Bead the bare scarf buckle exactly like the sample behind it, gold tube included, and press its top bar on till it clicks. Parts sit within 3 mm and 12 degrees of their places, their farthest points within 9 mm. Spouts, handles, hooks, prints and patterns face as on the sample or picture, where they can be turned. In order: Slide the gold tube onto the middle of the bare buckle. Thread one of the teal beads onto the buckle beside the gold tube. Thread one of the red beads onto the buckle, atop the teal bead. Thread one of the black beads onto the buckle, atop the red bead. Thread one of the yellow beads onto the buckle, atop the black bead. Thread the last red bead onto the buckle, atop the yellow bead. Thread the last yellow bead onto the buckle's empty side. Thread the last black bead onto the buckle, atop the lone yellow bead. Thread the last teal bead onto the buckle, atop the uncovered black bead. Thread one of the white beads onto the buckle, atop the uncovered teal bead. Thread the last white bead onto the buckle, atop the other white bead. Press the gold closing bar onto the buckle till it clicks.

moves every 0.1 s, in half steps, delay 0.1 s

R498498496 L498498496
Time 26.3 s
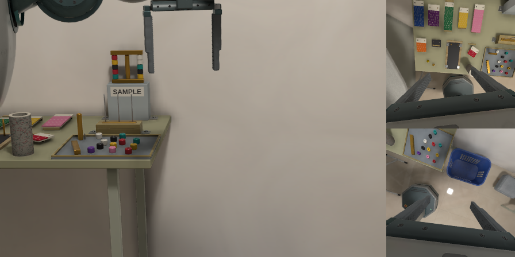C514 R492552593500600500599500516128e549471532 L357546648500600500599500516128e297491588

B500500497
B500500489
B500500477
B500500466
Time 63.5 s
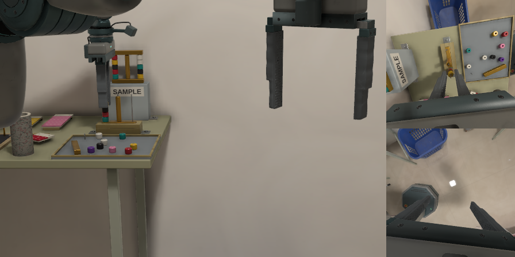C514 R544552489500600500580500440128e539472404 L435589682500600500494500400025e364514636

L457480491
L454480477
L462484459
L480490450
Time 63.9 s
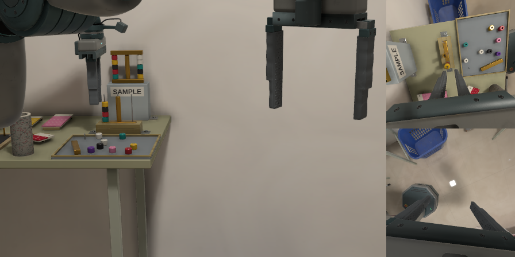C514 R544552489500600500580500440128e539472404 L428587679500600500494500400025e356513636

L503500435
L527512415
L545520398e515514499
L556526393e531516499
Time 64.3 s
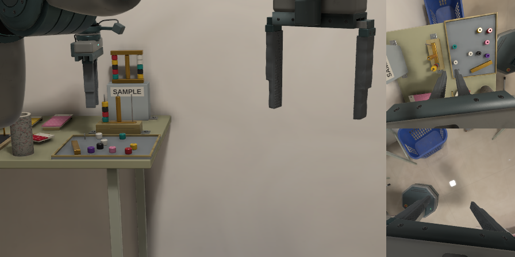C514 R544552489500600500580500440128e539472404 L430587667500600501494501400025e350514636

L563526393e540514499
L564528395e554518498
L564528395e557520496
L564526395
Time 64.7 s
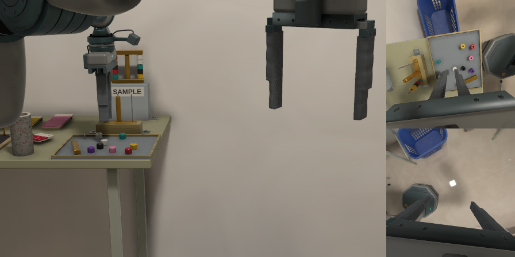C514 R544552489500600500580500440128e540472404 L441592648500600501494501400025e356516636

L563528398
L560528404
L547534422
L528542451
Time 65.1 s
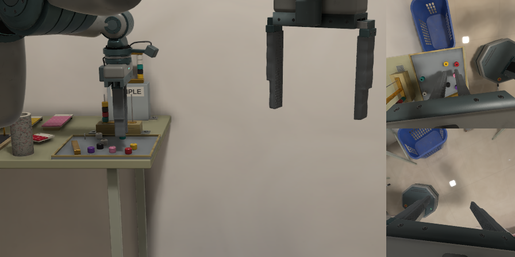C514 R544552488500600500580500440128e540471404 L453598631499600500494500400025e367520635

L511544478
L502540492
L497530499
hold
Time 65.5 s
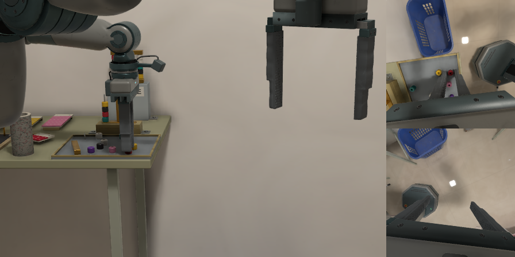C514 R544552489500600500580500440128e540471404 L456605626499600500494500400025e372525633

hold
hold
hold
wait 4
L497496499500500500486
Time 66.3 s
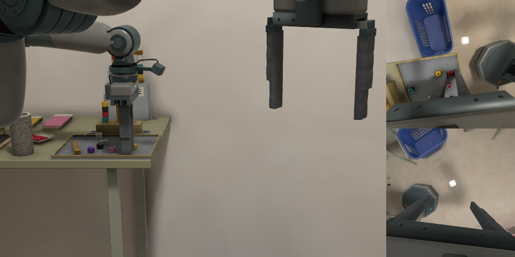C514 R544552489500600500580500440128e540471404 L456607626500600500494500400025e372527633

hold
hold
hold
L498486501
L498466501499500498495e500478504
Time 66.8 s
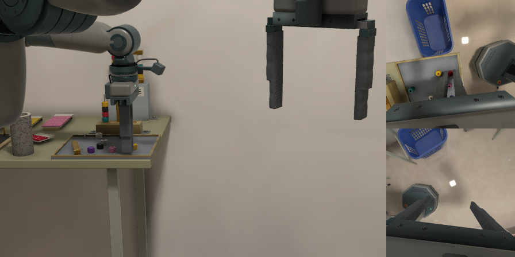C514 R544552488500600500580500440128e540471404 L456606626500600500494500400016e372526633

L492440515499500498504
L482418539
L471414568500500500500
L463426595
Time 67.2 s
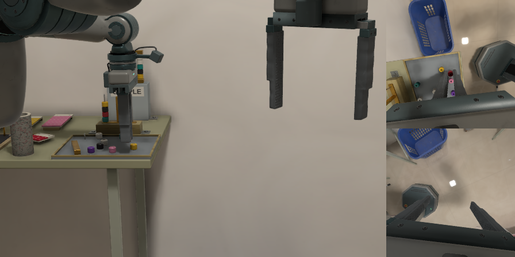C514 R544552488500600500580500440128e540471404 L455598629500600500494500400015e370521634

L456440612
L453448619
L453450619e478466505
L452450617
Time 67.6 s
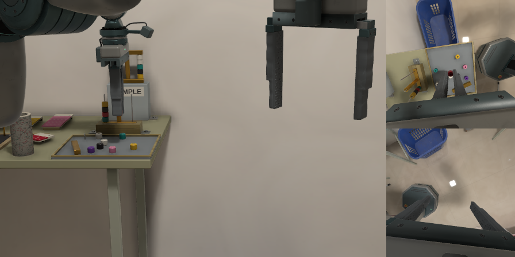C514 R544552489500600500580500440128e540471404 L448586647500600499493499400015e363514636

L453456619
L452464621
L455476611
L463488591
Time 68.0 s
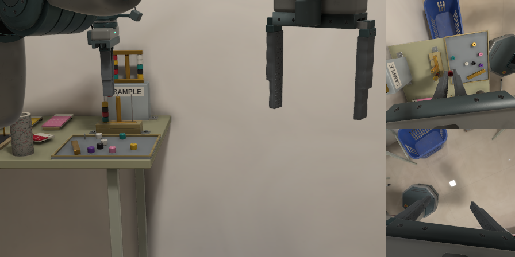C514 R544552488500600500580500440128e539472404 L440578669500600499493499400015e361510636

L475496559
L487500530
hold
hold
